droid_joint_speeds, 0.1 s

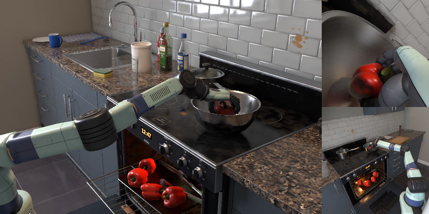R joints -3 73 86 54 70 -48 -141, 742 434 600, 36 13 -93, 80 47 37, 62, tips 16 9 125, 21 85 125, 5 88 125, -12 82 122, -27 84 109. Camera 729 -832 1151, -17 91 -39, 98 18 -1

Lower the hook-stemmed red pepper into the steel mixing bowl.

[0.00, 0.01, -0.02, 0.01, -0.01, 0.02, 0.02, 0.51, 0.000, 0.000, 0.000, 0.000, 0.000, 0.000, 0.000, 0.000, 0.000, 0.000, 0.000, 0.000, 0.000, 0.000, 0.000]
